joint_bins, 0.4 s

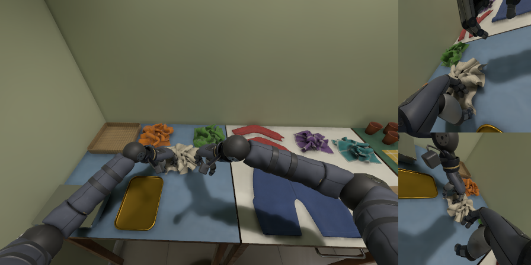R joints 57 32 -73 110 43 -66 35, 500 -21 103, 0 0 -100, 77 64 0, 45, tips 15 17 124, 24 77 125, 6 77 125, -10 40 66, -22 39 59. L joints 29 31 -37 94 46 -61 -7, 560 141 15, 1 -2 -100, -76 65 -2, 32, tips 15 -25 124, 23 -73 125, 6 -71 125, -10 -41 63, -21 -39 57. Torso joints 718. Base. Head 0 43. Camera 132 0 634, 73 1 -68, 1 -100 0

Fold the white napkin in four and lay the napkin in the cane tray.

128 128 128 128 128 128 128 121 128 128 128 128 128 128 128 128 128 128 128 128 128 128 128 131 127 126 126 127 123 130 45 129 119 126 128 133 127 128 133 127 128 128 125 128 128 126 128 128 128 128 128 128
